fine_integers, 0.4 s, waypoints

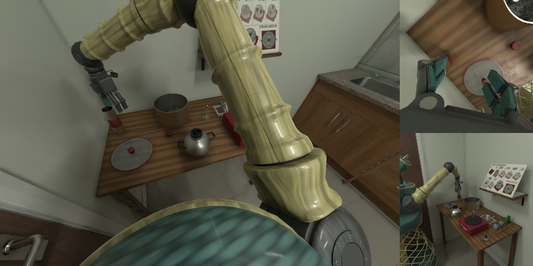R 817 95 211, 0 -4 -100, -87 -50 2, 86. Camera 123 -35 602, 62 -30 -72, -44 -90 0
81746,9464,21092,26925,-15545,342,8615

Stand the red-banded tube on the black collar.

87306,15553,21245,27164,-15681,-55,8615
